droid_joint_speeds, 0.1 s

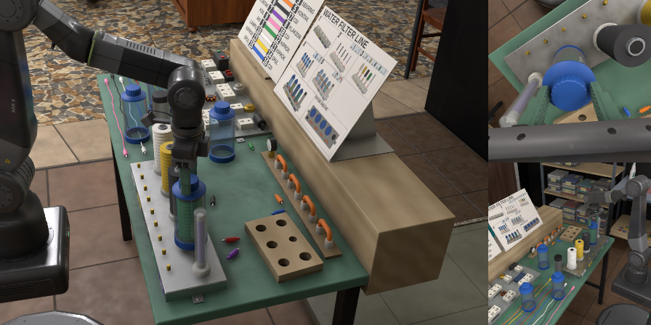R joints 9 20 89 0 71 -168, 469 -134 207, -1 0 -100, 37 93 0, 53. Torso joints 395. Base. Camera 330 -1165 957, 21 80 -56, 97 -23 2

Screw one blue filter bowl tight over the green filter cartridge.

[0.00, 0.00, 0.00, 0.00, 0.00, 0.00, 0.65, 0.000, 0.000, 0.000, 0.00]
